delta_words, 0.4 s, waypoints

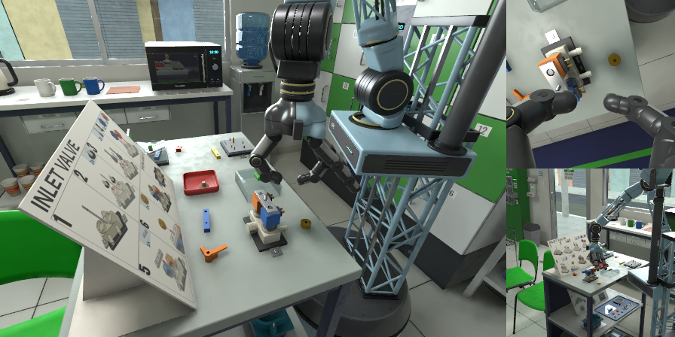R 84 289 443, 2 100 -3, 100 -2 -6, 30, tips 0 -28 158, 30 124 157, 0 25 160, -30 124 157. Camera 427, 1 50 86, 100 -2 0

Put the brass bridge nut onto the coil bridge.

R right 45 down 32 away 7 cw 22 tipright 2 open 1t500500500i500499500m500500500r500500500
